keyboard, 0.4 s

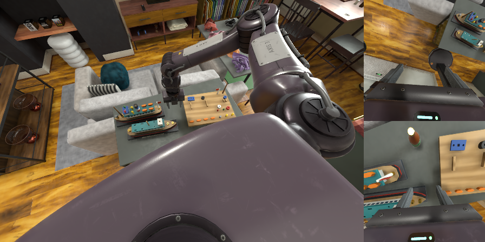R -42 616 392, 1 100 0, 99 -1 14, 60. L -480 244 -11, 0 100 0, 85 0 52, 110. Base. Head -31 65. Camera 743, 0 90 43, 100 0 0

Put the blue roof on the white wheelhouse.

R> d63 f39 w73 e3 L> d1
